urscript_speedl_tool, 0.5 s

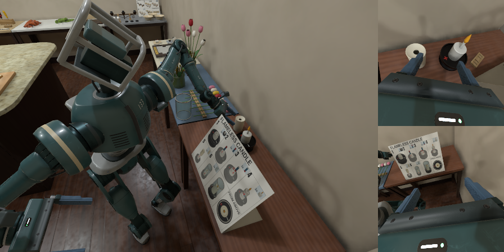R -259 481 159, 85 47 21, 25 -2 -97, 110. L 263 678 797, 78 57 -25, -28 -4 -96, 84. Base. Camera 817, 0 68 73, 100 -1 0

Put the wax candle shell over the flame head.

speedl(in_tool([0.000, 0.000, 0.000, 0.00, 0.00, 0.00]), a=5) # right
rq_move(0) # right
speedl(in_tool([-0.061, -0.113, 0.028, 0.27, 0.00, -0.10]), a=5) # left
rq_move(60) # left
set_base([0.000, 0.000, 0.000])
